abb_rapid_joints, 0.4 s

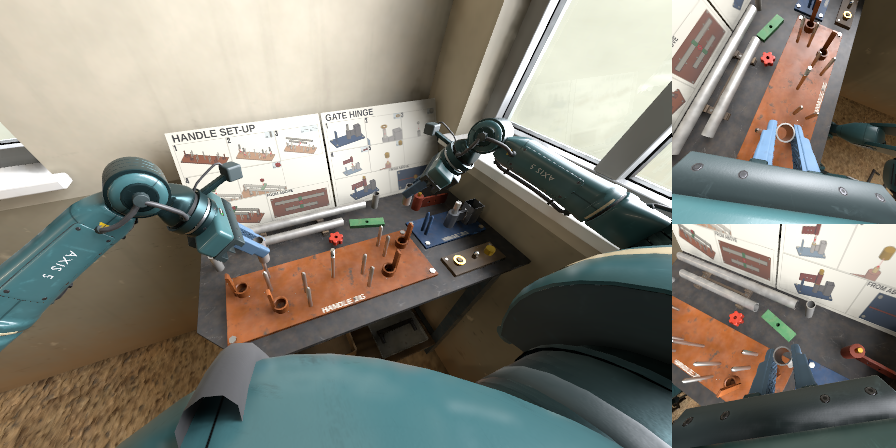R joints 28 70 -20 100 -94 70 -23, 501 -381 163, 44 35 -83, 62 -78 1, 21. L joints 59 30 -56 111 -104 83 -12, 430 8 181, 8 -52 -85, -99 -15 0, 21. Torso joints 447. Base. Head -20 45. Camera 106 -29 528, 67 -25 -70, -35 -94 0
T_ROB_R: MoveAbsJ [27.7,69.6,-20.0,99.6,-93.8,69.9,-23.5], vmax, fine, tool0;
T_ROB_R: g_MoveTo 20.8;
T_ROB_L: MoveAbsJ [59.1,29.6,-55.7,110.8,-104.0,83.1,-11.7], vmax, fine, tool0;
T_ROB_L: g_MoveTo 20.9;
Set_torso [447.2];
Set_base [0.0,0.0,0.0];
Set_head [-20.5,44.7];

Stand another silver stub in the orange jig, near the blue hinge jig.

T_ROB_R: MoveAbsJ [29.6,68.1,-20.2,96.4,-85.4,76.8,-43.0], vmax, fine, tool0;
T_ROB_R: g_MoveTo 0.5;
T_ROB_L: MoveAbsJ [56.2,28.9,-58.2,114.3,-104.5,81.6,-14.5], vmax, fine, tool0;
T_ROB_L: g_MoveTo 0.3;
Set_base [-0.2,0.0,0.0];
Set_head [-20.4,44.7];
